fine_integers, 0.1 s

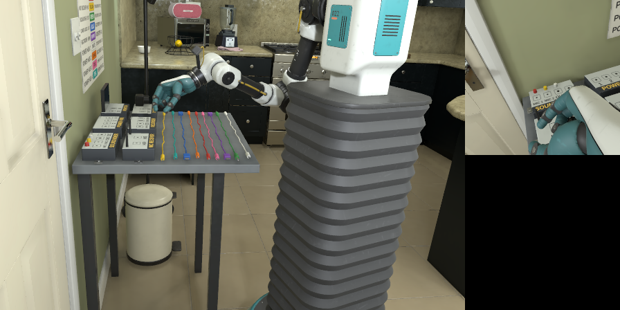R 479 -290 1016, 53 50 -68, 68 -73 0, 9, tips 15 29 125, 16 64 126, 6 44 75, -10 40 66, -21 39 60. Base. Camera 844 941 1338, -42 -84 -34, -90 43 6
47864,-29030,101612,-24547,-9653,-10641,949,1516,2922,12460,1565,6374,12550,624,4368,7461,-965,4002,6592,-2085,3907,5993,0,0,0

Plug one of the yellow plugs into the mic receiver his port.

47818,-29001,100171,-24554,-9663,-10632,969,1527,2904,12463,1552,6411,12556,620,4362,7463,-968,4006,6564,-2060,3909,6009,17,10,0
